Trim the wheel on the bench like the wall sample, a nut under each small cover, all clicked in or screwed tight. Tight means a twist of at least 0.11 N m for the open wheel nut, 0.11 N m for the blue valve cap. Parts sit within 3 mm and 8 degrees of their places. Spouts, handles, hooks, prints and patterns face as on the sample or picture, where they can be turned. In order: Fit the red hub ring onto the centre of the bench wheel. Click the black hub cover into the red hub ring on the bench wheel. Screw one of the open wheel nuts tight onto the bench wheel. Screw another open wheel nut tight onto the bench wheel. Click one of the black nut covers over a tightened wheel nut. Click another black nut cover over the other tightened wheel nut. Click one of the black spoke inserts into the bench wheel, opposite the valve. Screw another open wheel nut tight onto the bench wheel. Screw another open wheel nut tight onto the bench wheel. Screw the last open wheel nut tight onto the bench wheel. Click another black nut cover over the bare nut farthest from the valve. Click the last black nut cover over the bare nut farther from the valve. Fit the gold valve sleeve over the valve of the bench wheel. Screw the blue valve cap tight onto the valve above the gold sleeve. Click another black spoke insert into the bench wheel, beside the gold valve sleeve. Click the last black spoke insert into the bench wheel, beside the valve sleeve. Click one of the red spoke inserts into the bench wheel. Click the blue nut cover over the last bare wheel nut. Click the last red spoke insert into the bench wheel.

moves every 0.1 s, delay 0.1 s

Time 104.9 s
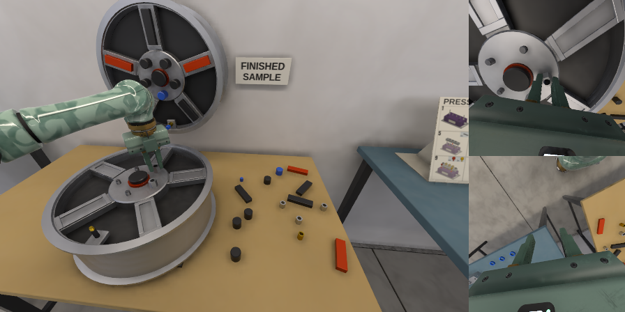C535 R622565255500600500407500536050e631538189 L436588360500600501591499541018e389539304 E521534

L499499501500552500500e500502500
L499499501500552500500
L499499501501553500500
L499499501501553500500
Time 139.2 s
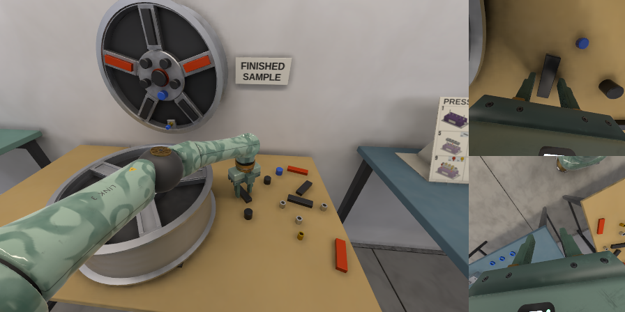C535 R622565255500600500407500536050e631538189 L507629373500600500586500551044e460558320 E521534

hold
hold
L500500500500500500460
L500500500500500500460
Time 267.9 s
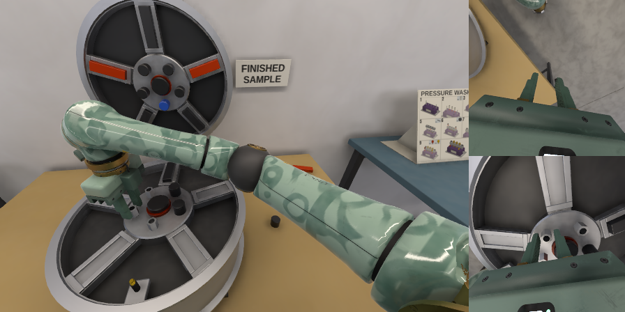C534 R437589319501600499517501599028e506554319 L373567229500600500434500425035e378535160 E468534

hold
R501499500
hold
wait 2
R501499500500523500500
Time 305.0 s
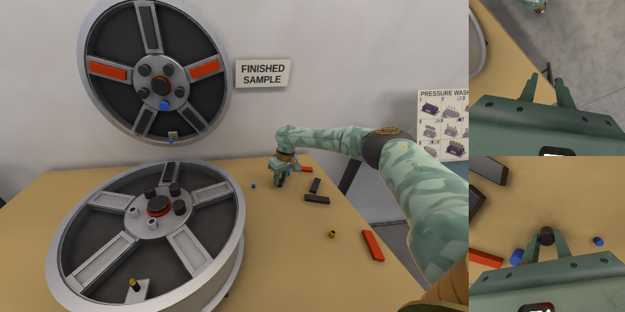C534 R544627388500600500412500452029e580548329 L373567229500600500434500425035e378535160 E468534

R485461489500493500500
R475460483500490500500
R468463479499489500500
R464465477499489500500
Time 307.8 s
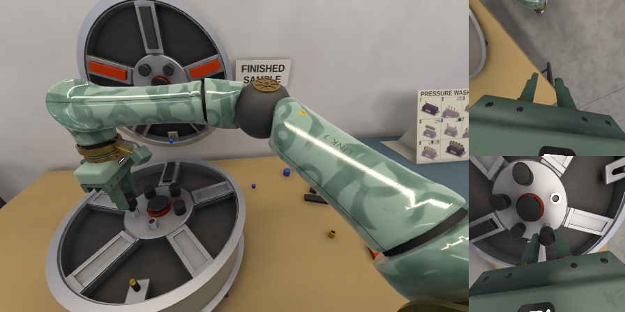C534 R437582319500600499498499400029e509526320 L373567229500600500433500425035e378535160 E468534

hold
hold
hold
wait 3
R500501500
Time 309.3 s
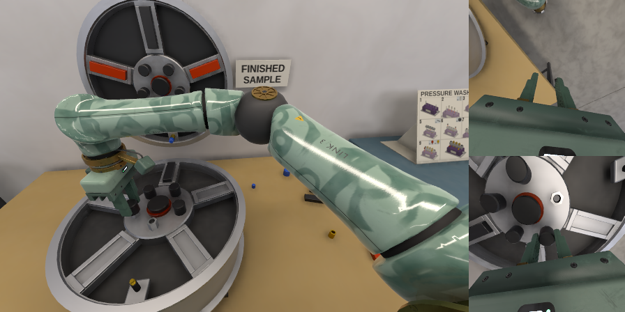C534 R437586319500600499498499400029e509528320 L373567229500600500434500425035e378535160 E468534

R501504500
R500505499e499498499
R500505499e499498499
R500504500e499502500
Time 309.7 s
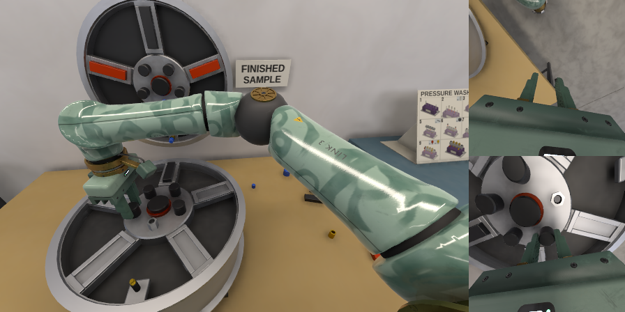C534 R437589319500600499497499400029e509528320 L373567229500600500434500425035e378535160 E468534

R501505500
R501505500
R501506500
R501509500
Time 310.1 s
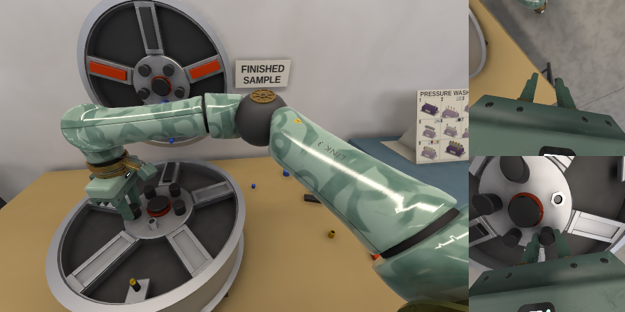C534 R437590319500600500497500400029e509529321 L373567229500600500433500425035e378535160 E468534

R501511500
R501512500
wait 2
R501508500
R501504500
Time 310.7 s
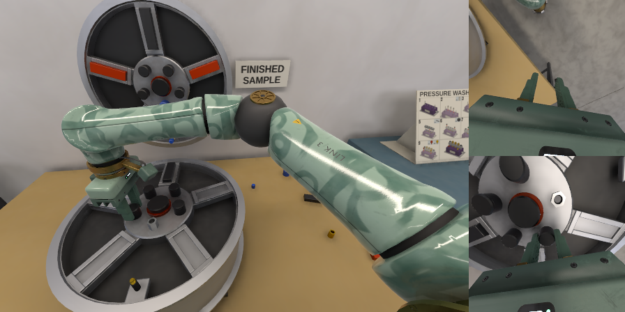C534 R437590319499600500497500400029e509530321 L373567229500600500433500425035e378535160 E468534

R501501500
R501498500
R501497500
hold
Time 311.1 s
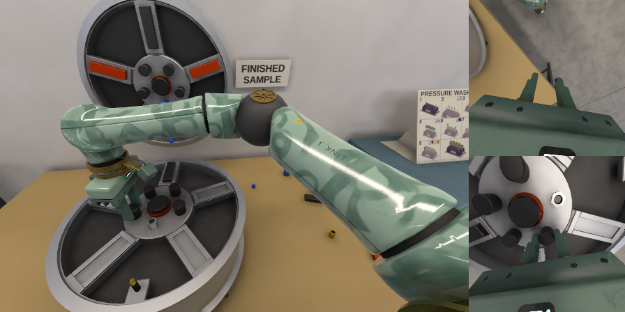C534 R437590319500600500497500400029e510529321 L373567229500600500434500425035e379535160 E468534

hold
R501498500500500499510
R501498500500500499509
hold
R500499499
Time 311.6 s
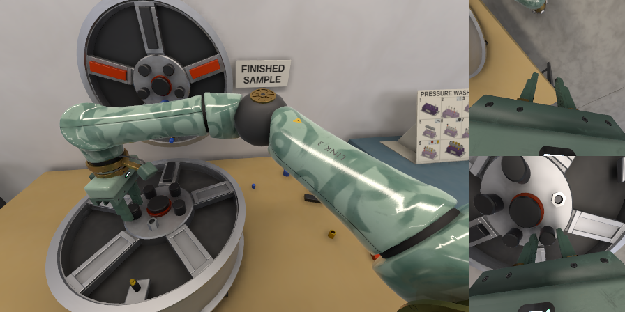C534 R437589319500600500497500400038e509529321 L373567229500600500433500425035e378535160 E468534

R500491499
R503482499
R519478500
R536480502
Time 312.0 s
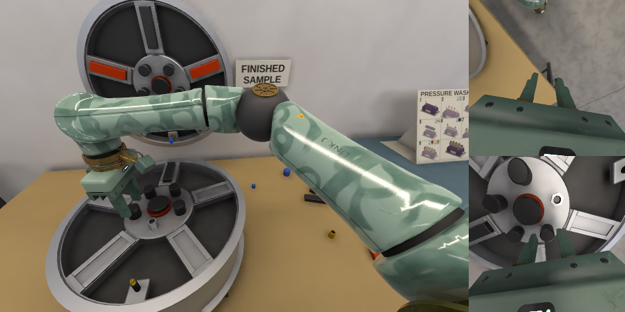C534 R441583319501600500498500400038e513525322 L373567229500600500434500425035e379535160 E468534

R548487504
R554495504
R556499504
R557500504
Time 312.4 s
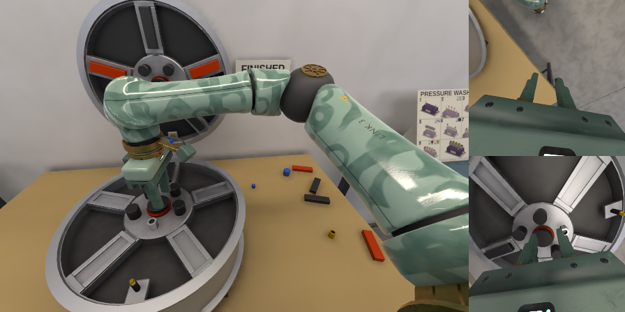C534 R462579321500600500498500400038e535521329 L373567229500600500433500425035e378535160 E468534

R557500504
R557500504
R557502504
R557504504
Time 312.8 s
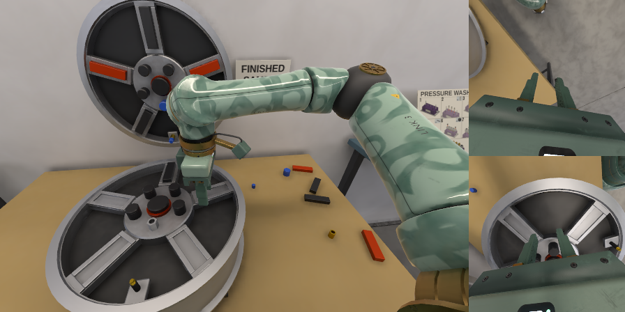C534 R487580323500600500498500400038e559522331 L373567229500600500433500425035e378535160 E468534

R556507503
R555511503
R554515504
R554519504499500499497
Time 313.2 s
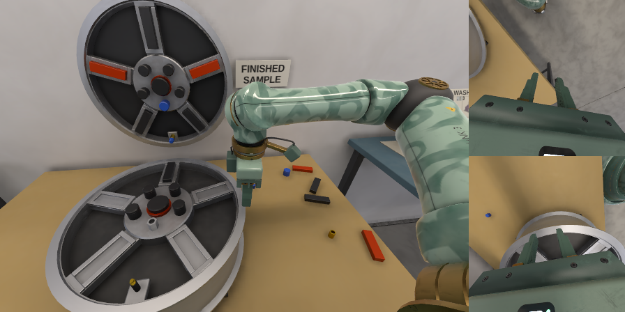C534 R511584325500600500497500400038e583528326 L373567229500600500433500425035e378535160 E468534

R553523504
R551525503
R550525503
R550525503
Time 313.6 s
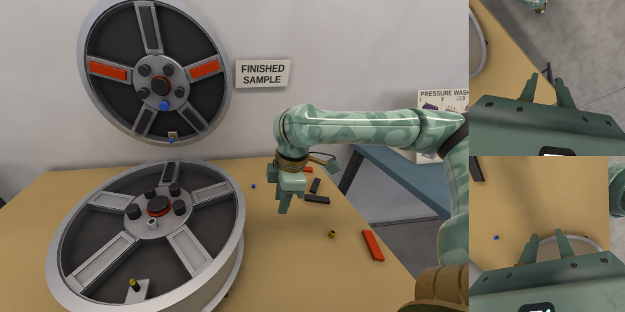C534 R533594327500600499498499400035e604539314 L373567229500600500433500425035e378535160 E468534

R550526503
R550526504
R549525504
R548525503e523513458
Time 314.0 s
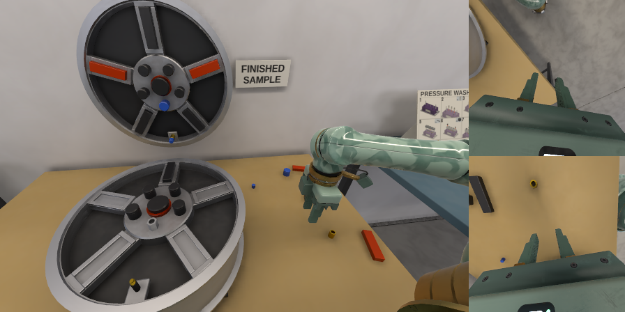C534 R555606329500600499498499400035e619546296 L373567229500600500434500425035e378535160 E468534

R544525503501500500500e517513463
R538525503e512511470 Le499502501
R528523502e507507481 Le499500500
R519520501
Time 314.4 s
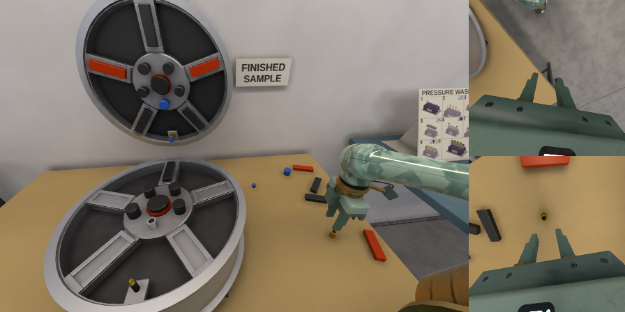C534 R572616330500600499498499400035e625550283 L373566228500600500433500425035e378535160 E468534

R510515501
R503510501
R500504500
hold
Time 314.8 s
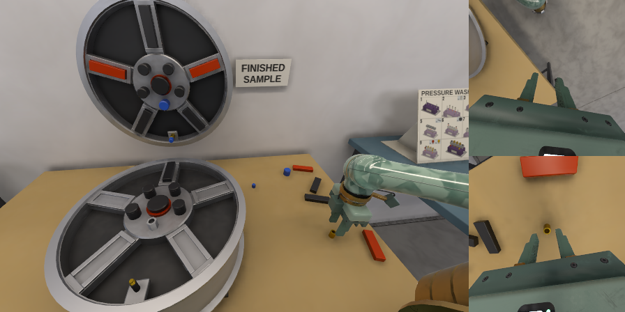C534 R575621331500600500498500400035e625550282 L373566228500600500433500425035e378535160 E468534

hold
hold
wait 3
R500506500
R500513500
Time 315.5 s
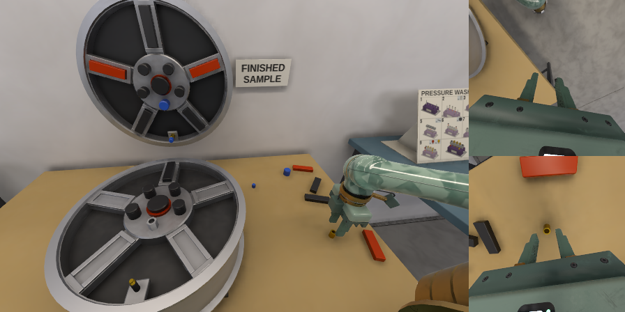C534 R574621331500600500498500400035e625550282 L373566228500600500433500425035e378536160 E468534

R500515500
R500513500
R500509499
R500505499
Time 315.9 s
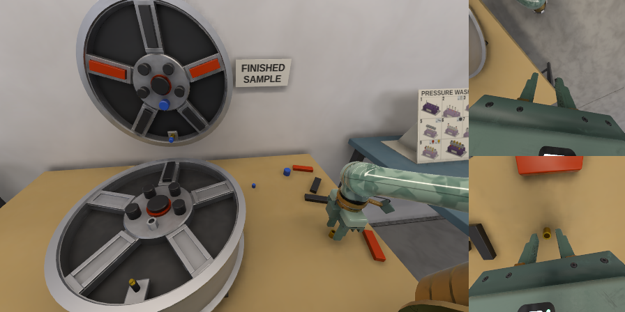C534 R574628331500600500498500400035e625550284 L373566228500600500433500425035e378535160 E468534

R500502500
hold
hold
R501500500500500500465
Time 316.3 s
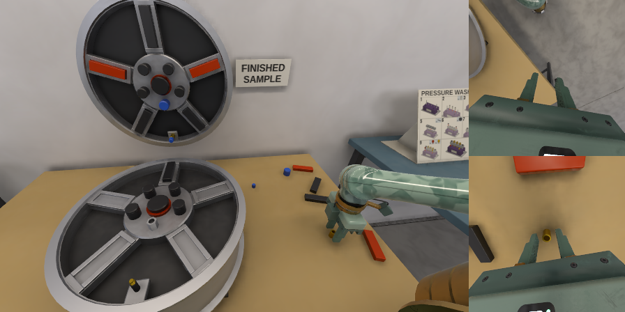C534 R574629331500600500498500400035e625550284 L373566228500600500433500425035e378535160 E468534

hold
hold
hold
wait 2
R500490500e500503496
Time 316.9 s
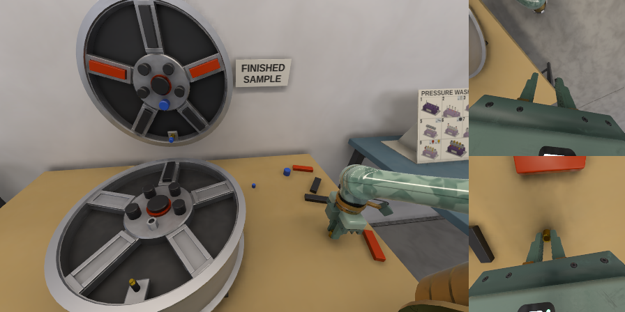C534 R575629331500600500498500400015e625550284 L373566228500600500433500425035e378535160 E468534

R498478499e502503494
R492467495e501500497
R483460492
R473458489
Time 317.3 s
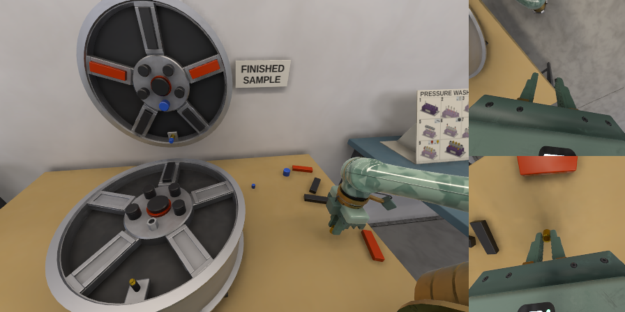C534 R572618330500600500497500400015e625551283 L373567229500600500434500425035e378536160 E468534

R467459486
R463461484
R461463483
R460464483
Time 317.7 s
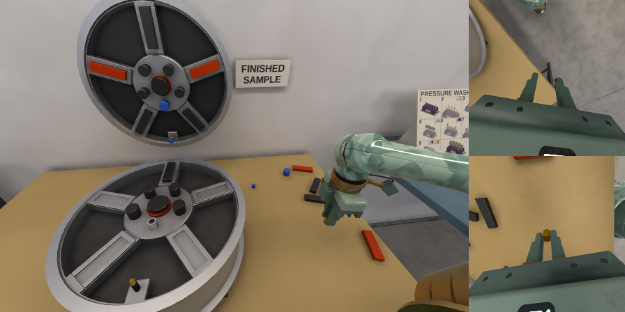C534 R557600324500600500497500400015e621546293 L373567229500600500433500425035e378536160 E468534

R459464483
R459465483
R458467482
R456470481e460475540 Le500501500
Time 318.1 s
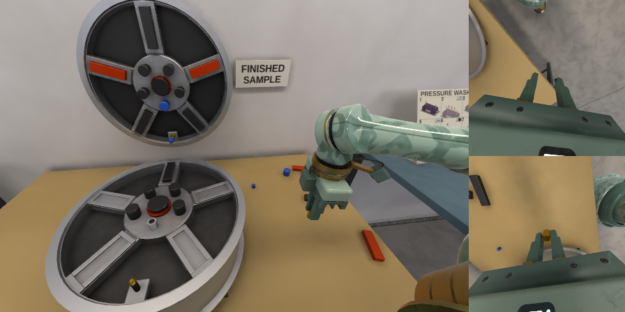C534 R540585316500600500498500400015e608540310 L373567229500600500433500425035e378536160 E468534

R454475480e454471538
R451481480e449471533
R449487479e445472529
R448492478
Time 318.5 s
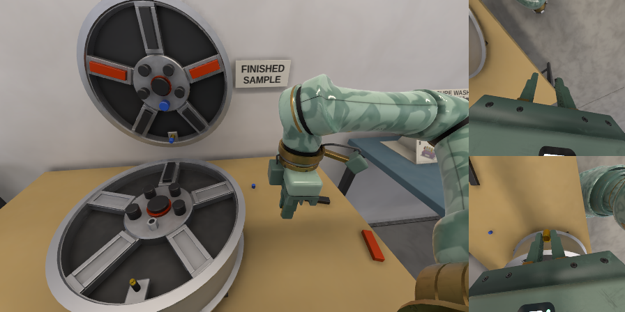C534 R519575308501600500498500400015e586527325 L373567229500600500433500425035e378536160 E468534

R448496477499500501500
R448499477
R447500478
R447500478
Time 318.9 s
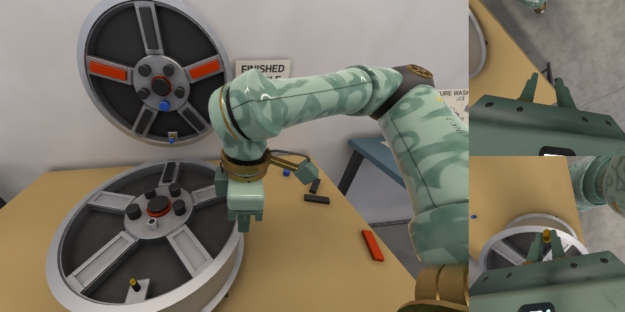C534 R497574298501600500498500400015e558519330 L373567229500600500433500425035e378536160 E468534

R448500477
R448500478
R448501478e444500489
R452503479e449504487
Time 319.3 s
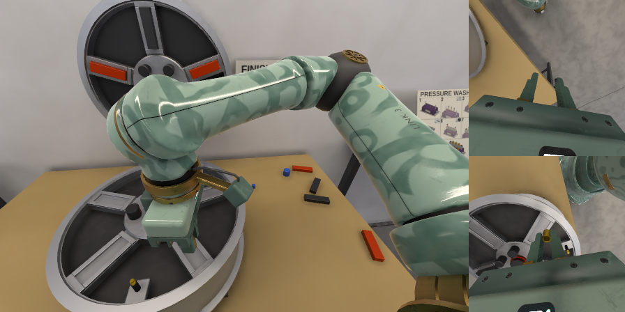C534 R474574289501600500498500400015e532516327 L373567229500600500433500425035e378536160 E468534

R458505482
R467508486
R476512489
R487512494
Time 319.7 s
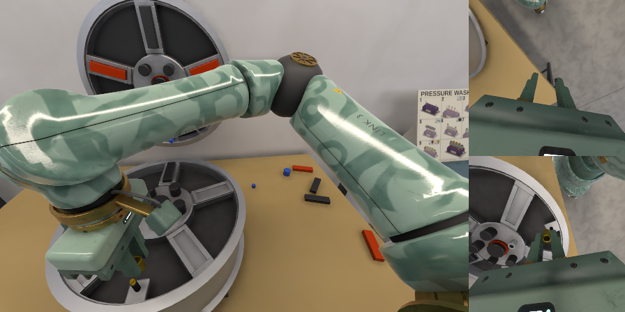C534 R458577282501600499498499400015e517518322 L373567229500600500433500425035e378536160 E468534

R496509498
R500505499
hold
hold
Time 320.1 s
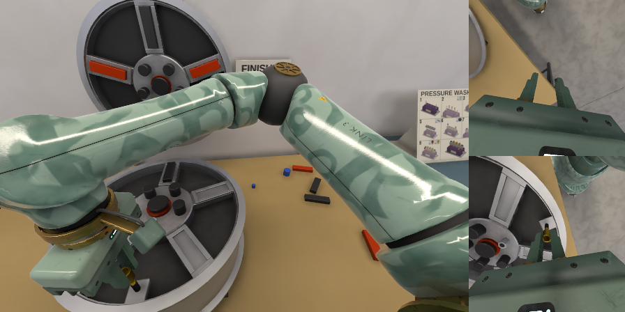C534 R455580281500600499498499400015e515520322 L373567229500600500433500425035e378536160 E468534

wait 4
R500500500
R501502500
R501504500
R501505500
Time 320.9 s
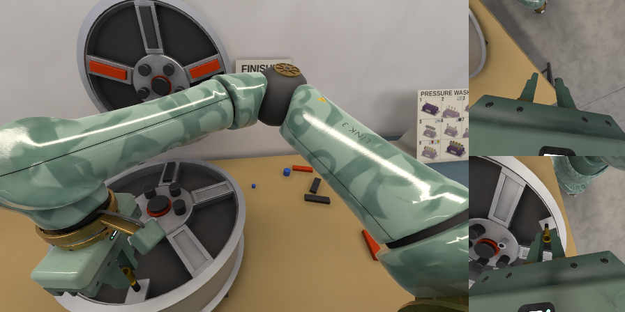C534 R456581281500600499498499400015e515521322 L373567229500600500433500425035e378536160 E468534

R500505500
R500505500
R501505500
R501505499
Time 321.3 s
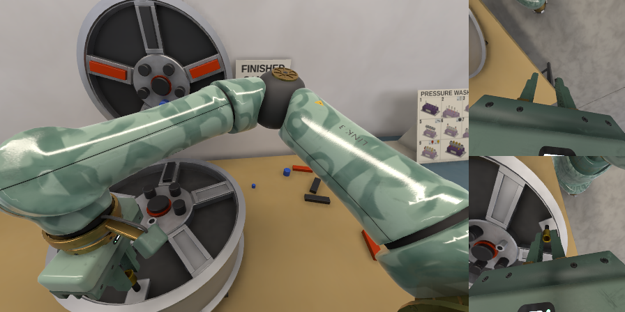C534 R456583281500600499498499400015e515522322 L373567229500600500433500425035e378536160 E468534

R500505500
R500505500
R500504500
R500505500
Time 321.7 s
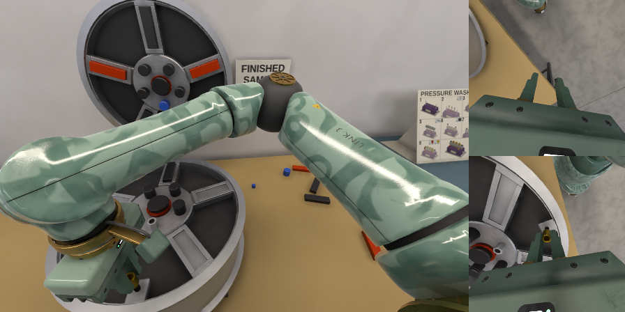C534 R456586281500600499498499400015e515524322 L373567229500600500433500425035e378536160 E468534

R500505500
R500505500
R500505500
R500505500
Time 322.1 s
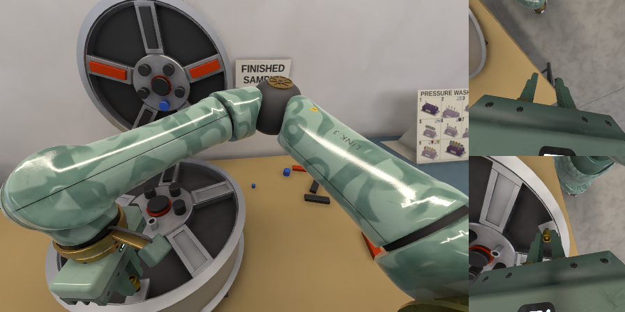C534 R456588281500600499498499400015e514525323 L373567229500600500433500425035e378536160 E468534

R500505500
R500505500
R500504500
hold
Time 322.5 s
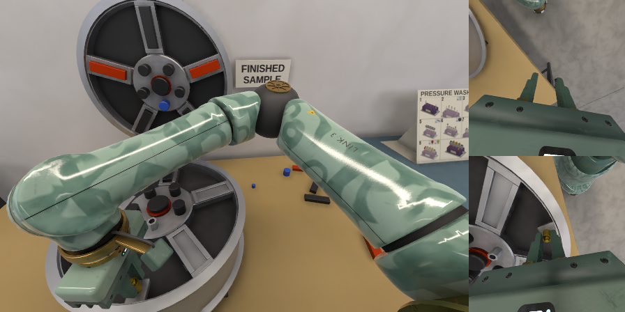C534 R455590281500600499498499400015e514527323 L373567229500600500433500425035e378536160 E468534

hold
R500500500
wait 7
R500500500500500500510
hold
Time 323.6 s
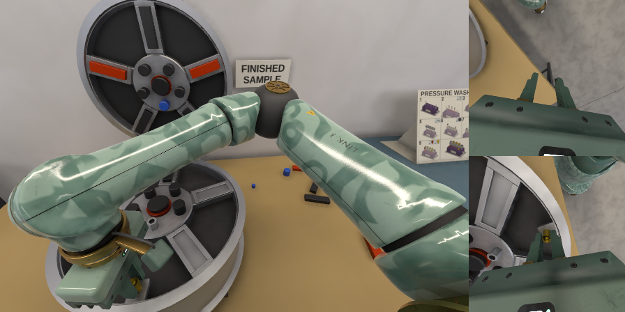C534 R455590281500600499498499400026e514527323 L373567229500600500433500425035e378536160 E468534

hold
hold
R501497499
R501490499
R502482502500498500500
